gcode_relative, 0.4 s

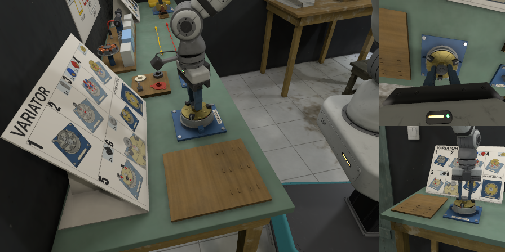R 570 -8 66, -1 0 -100, 44 -90 -1, 28. Camera 531 534 451, 9 -75 -66, -100 -4 -9

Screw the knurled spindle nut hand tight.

G91 G1 X0.0 Y0.0 Z0.0 A0.0 B0.0 C-5.6 S0.4
